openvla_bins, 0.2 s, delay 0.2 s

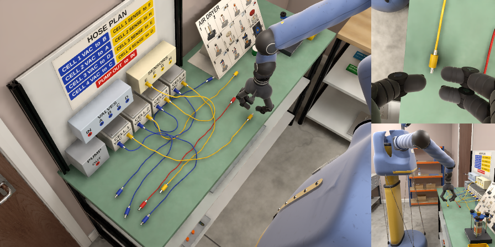R 289 -68 1558, -1 55 83, -84 -45 29, 18, tips 0 -21 159, 15 20 160, -15 19 160. Base. Camera 1319, 0 -56 -83

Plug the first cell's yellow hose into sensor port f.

123 144 141 128 128 126 34 128 128 128 128 128 128 128 128 128 128 128 128
